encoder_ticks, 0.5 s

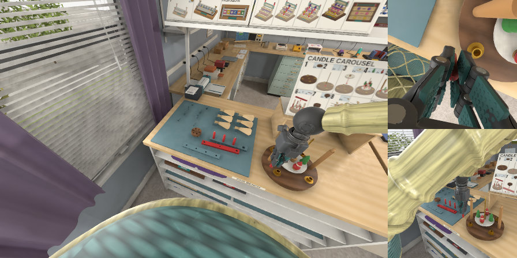R joints 140 39 33 132 -72 -52 59, 546 -181 147, 1 1 -100, 15 -99 -1, 7. Torso joints 671. Camera 124 30 661, 64 26 -72, 38 -93 0
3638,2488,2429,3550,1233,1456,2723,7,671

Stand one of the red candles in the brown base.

3634,2530,2377,3529,1206,1455,2684,0,671
